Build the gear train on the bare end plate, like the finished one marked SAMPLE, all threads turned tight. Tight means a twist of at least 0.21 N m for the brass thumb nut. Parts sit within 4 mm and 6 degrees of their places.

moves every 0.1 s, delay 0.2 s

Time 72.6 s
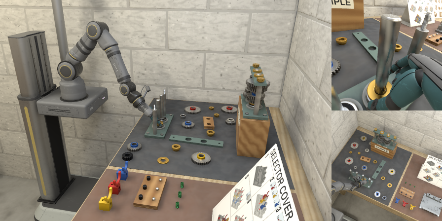C524 R489652556555581520531502405038t513505604i513574606m505537563e416551597

R500445500500501500500t500499500i500501500
R501436497500504500500
R502435494500506500500
R505439487500507500500
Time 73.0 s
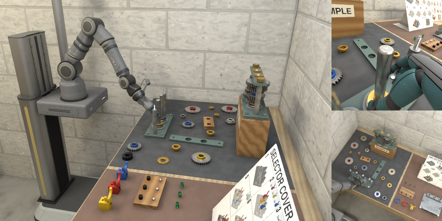C524 R489638555555581519530502405039t513504604i513574606m505537562e407543601

R509448478500508500500
R513468465500508500500
R516489455499508500500
R516511448499508500500
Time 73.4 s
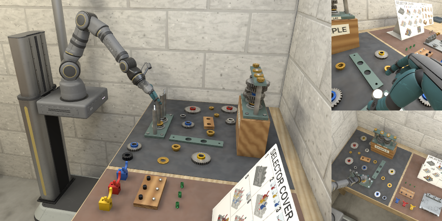C524 R491619551556581515523502403039t513504604i513574606m505537562e403541608

R514526445499508500500
R507535444500509500500
R500539443500509500500
R493540444500509500500
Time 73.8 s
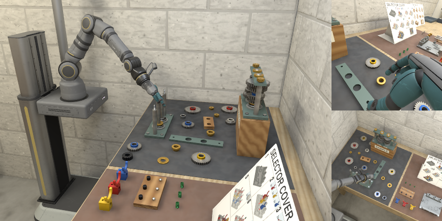C524 R496622534557582509514501401039t513504604i513574606m505537563e414548600

R487540445499509500500
R483539446499509500500
R480538447499509500500
R477537449499509500500
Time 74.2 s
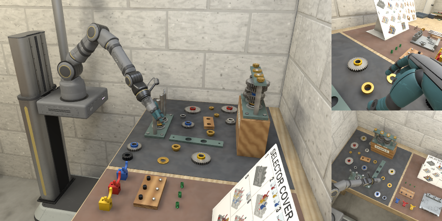C524 R494635515557582503504501400039t513504604i513574606m505537563e420557587

R476535452499508500500
R478530459500507500500
R482523468500505500500
R489514481
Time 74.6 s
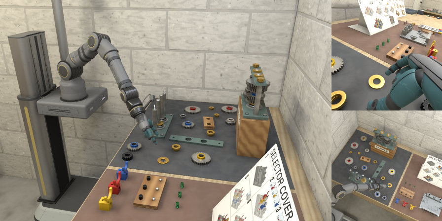C524 R486649497557582496493500400039t513504604i513574606m505537563e421565576

R494507491
R498502497500501500500
hold
hold
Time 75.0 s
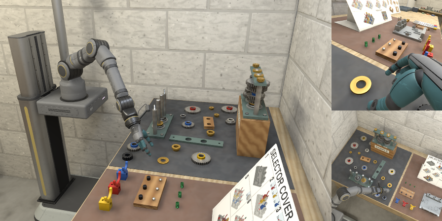C524 R483652492557582495491500400039t513504604i513574606m505537563e421568572

hold
R507502498
R516505496
R525510494
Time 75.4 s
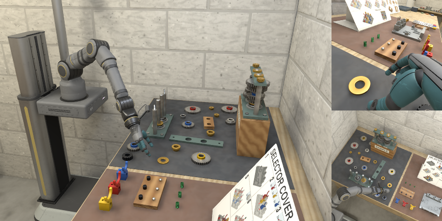C524 R483652492557582495490500401039t513504604i513574606m505537563e421568572

R528514494499500500500
R525516495
R520516496
R514514498
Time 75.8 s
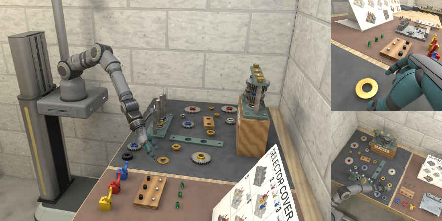C524 R490656490557582494490500401039t513504604i513574606m505537563e427578573

R510512498
R506508499
hold
hold
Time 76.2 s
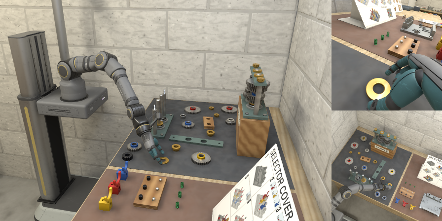C524 R495661489557582494490500401039t513504604i513574606m505537563e429585573

Rt500503500i500499500
Rt500505500i500496500
Rt500505500
Rt500505500i500496500
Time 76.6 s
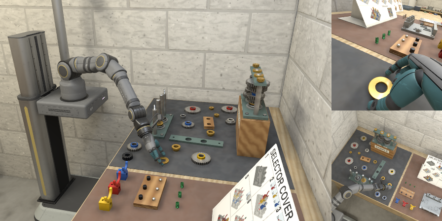C524 R496661489557582494490500401037t513506604i513573606m505537563e430585573

Rt500504500i500496500
Rt500504500i500496500
Rt500504500i500496500
Rt500504500i500495500
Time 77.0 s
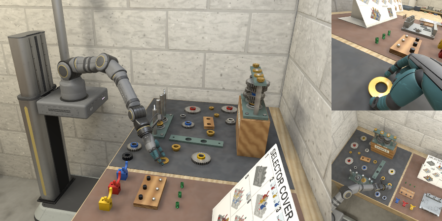C524 R496661489557582494490500401029t513511604i513568606m505537563e429585573

Rt499500500i500499500
Rt500505499i500495499m500500499
Rt500506499i500494499m500500498
Rt500508499i500493499m500500497
Ri500493500
Rt500507499i501493499m500500497
Rt500507499i501492499
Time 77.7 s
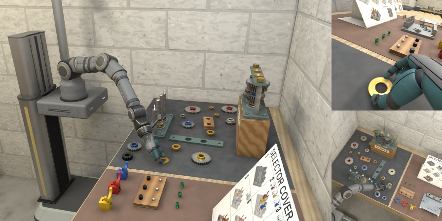C524 R495661489557582494490499401020t513517604i513562605m505537560e429585573

Rt500508499i501491498m500500497
Rt500510499i501490498
R500495500i501489498m500500498
R500484501500501500500t500512498i501488498m500500498
R502469505500503499500i501488497m500500498
R504456514500505500500t500507499i500493499m500500498
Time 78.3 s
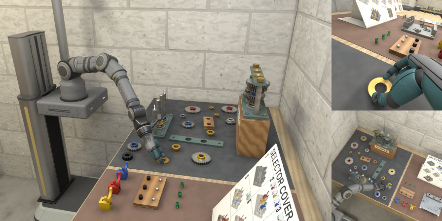C524 R495660489557582494490500401020t513517604i513561605m505537556e429584574

R508450526500506500500t500506499i500494499m500501498
R512451538500507500500t500508498i500492498
R515457548500508500500t501510498i501491498
R517463554500508500500t501512498i501489498m500500499
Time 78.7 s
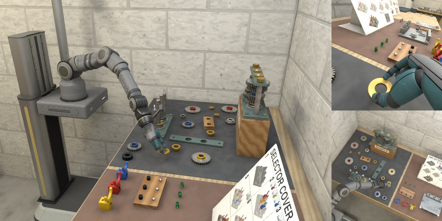C524 R497647494557582491485500401020t513517604i513561605m505537554e432576585

R517469558500508500500t501514497i502487497
R516473561500508500500t501515497i502486497
R513475563500508500500
R509475564500508500500
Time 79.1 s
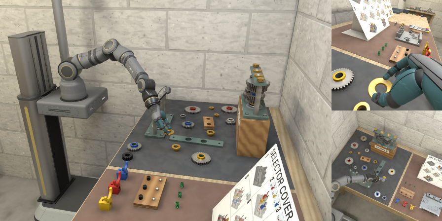C524 R502635511556582486476500403020t513517604i513562605m505538553e434574605

R503475564500508500500
R498475564500508500500
R493476563500508500500
R488476562500508501500
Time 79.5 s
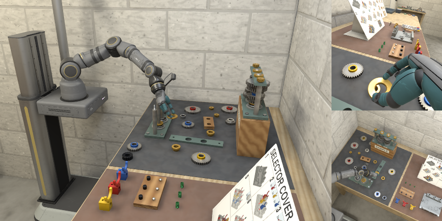C524 R505626532555582481467500405020t513517604i514561605m505538553e432574624

R483477562500508501500
R480479561500508501500
R478483560500507500500
R478490558500507500500
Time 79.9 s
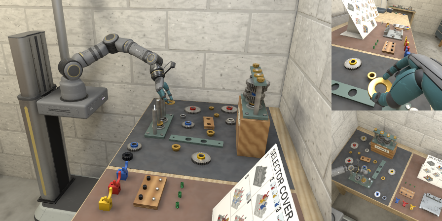C524 R501619553553582476459500409020t513517604i514561605m505538553e423573639

R481500549500506500500
R486510535500506501500
R492514520
hold
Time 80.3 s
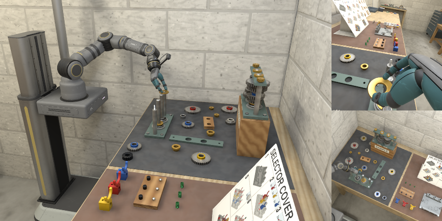C524 R495616571551581472452500412020t513517604i514561605m505538553e414574650

Rt501510498i500490498
Rt501505499i500495499
hold
R500500499t500505499
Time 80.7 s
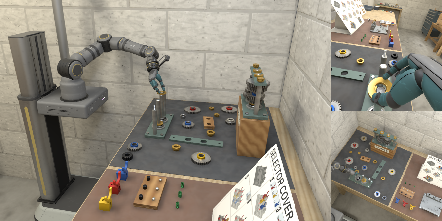C524 R493619575550582471450500413020t513517604i513562605m505538553e414576652

Rm500500501
R499503498
R499506498500500499500
R499508498
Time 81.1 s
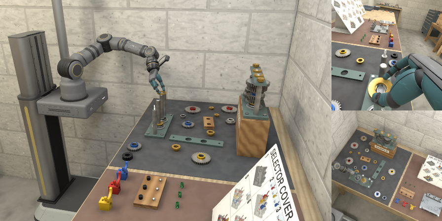C524 R493619575550582471450500413020t513517604i513562605m505538553e414576652

R499510499
R499514499
R500520499
R500528499
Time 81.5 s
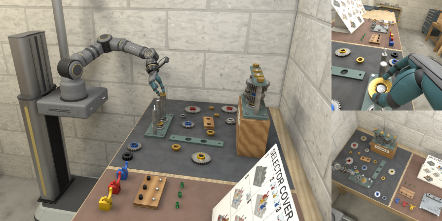C524 R493622574550581471450500413020t513517604i513562605m505538554e414577652

R500535499
R500540499
R500542499
R500543499
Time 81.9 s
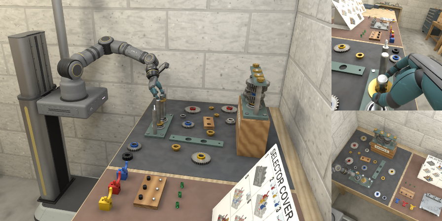C524 R493631574550581471450500413020t513517604i513562605m505538554e416582653

R500542499500500500500
R499538499
R499531499
R499520500
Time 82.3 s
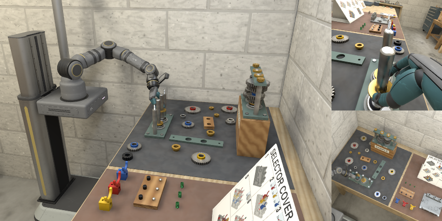C524 R493645574550581471450500413020t512517604i513562605m505538554e418588653

R500510500
hold
hold
hold
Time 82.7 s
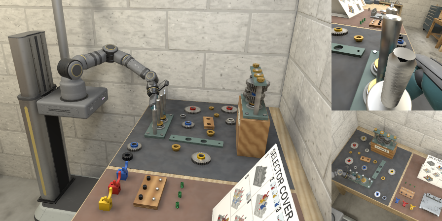C524 R493652574551581471450500413020t513517604i513562605m505538554e419591653

Rt500501500i500499500m500499502
Rt500493500i500506500m500499506
Rt499488500i499511500m500499507
Rt499487500i499512500m500499506
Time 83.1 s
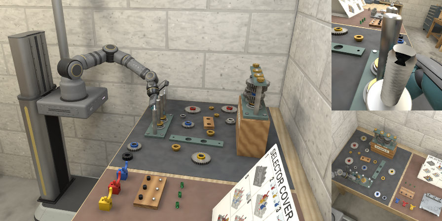C524 R493652574550581471450500413022t513516604i513564605m505536557e419591653

Ri499509500m500500504
Rt500496500i500503500
hold
R500498499
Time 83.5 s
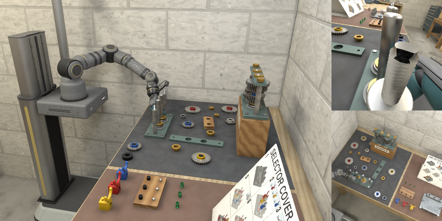C524 R493652574550581471450500413038t512505604i513574605m505536562e419591653

R500487499500499500500
R500473499500498501500t500499500i500502500
R500455499501497501500
R500441498501496502500
R500433498501495502500
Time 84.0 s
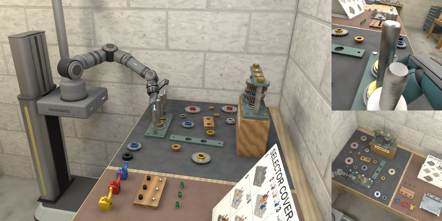C524 R493647574550582471451500413039t512504604i513575605m505536562e417587653

R500433498501495502500
R502444501501495502500
R504458503501496502500
R504476503
